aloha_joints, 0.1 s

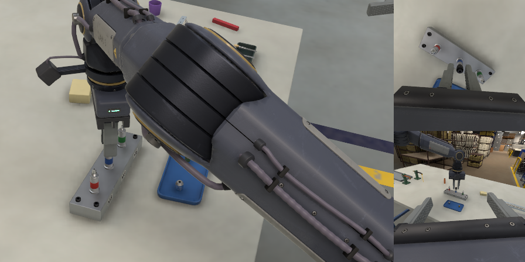R joints 23 -4 0 135 78 64 33, 379 -142 278, 54 83 -15, 84 -52 17, 110. L joints 15 53 31 65 -46 75 -97, 602 225 77, 0 0 -100, 88 -47 0, 22. Torso joints 484. Camera 73 601 629, 53 -58 -62, -67 -73 11
[0.263, 0.925, 0.545, 1.137, -0.807, 1.308, -1.686, 0.20, 0.402, -0.070, -0.004, 2.349, 1.362, 1.120, 0.579, 1.00, 0.484]

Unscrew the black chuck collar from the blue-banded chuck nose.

[0.290, 0.940, 0.610, 1.139, -0.866, 1.328, -2.147, 0.20, 0.402, -0.070, -0.004, 2.349, 1.363, 1.120, 0.579, 1.00, 0.484]
